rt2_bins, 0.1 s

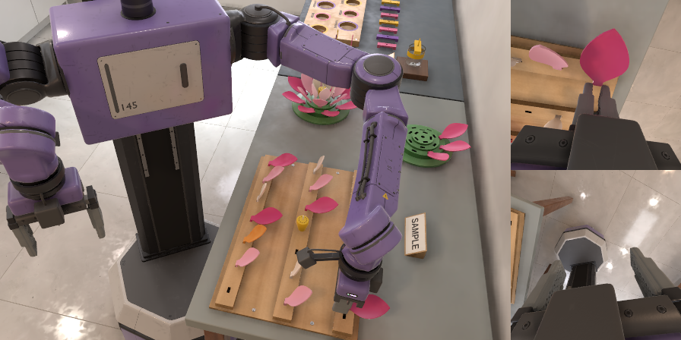R 421 -212 233, 0 0 -100, 0 -100 0, 94. L 597 218 58, -4 -6 -100, 83 -56 0, 11. Base. Camera 956 -93 840, -66 25 -70, 35 94 1

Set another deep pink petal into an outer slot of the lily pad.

0 128 128 128 128 128 128 0 126 130 142 128 128 130 236 128 128 128
